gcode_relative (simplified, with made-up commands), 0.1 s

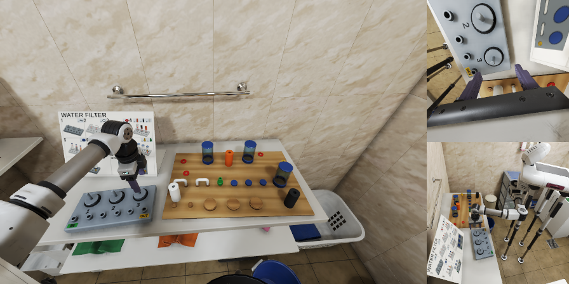R 520 427 930, -1 0 -100, 88 47 -1, 72. Base. Head 20 39. Camera 250 29 1434, 73 27 -63, 34 -94 0

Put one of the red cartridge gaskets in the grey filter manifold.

G91 G1 X14.1 Y-8.6 Z1.5 A0.0 B0.0 C-0.6 S47.2
